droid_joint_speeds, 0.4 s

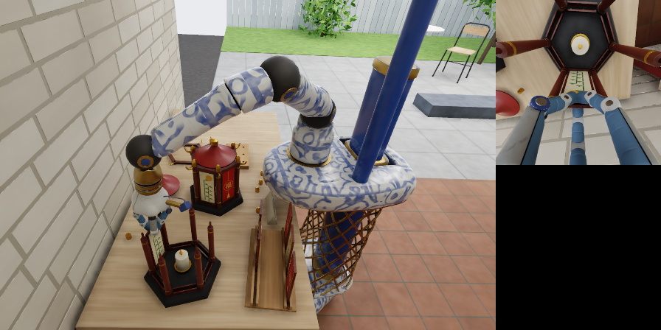R joints -49 53 -36 77 29 57 -29, 577 250 172, 8 -4 -100, 79 62 4, 3, tips 0 -10 145, 6 1 145, -11 5 147. Torso joints 592. Base. Camera 439 778 765, -16 -79 -60, -98 17 4

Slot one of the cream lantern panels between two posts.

[0.00, 0.00, 0.00, 0.00, 0.00, 0.00, 0.00, 0.80, 0.000, -0.042, 0.011, 0.057, 0.034, 0.017, -0.052, 0.030, 0.017, 0.000, 0.000, 0.000, 0.000]
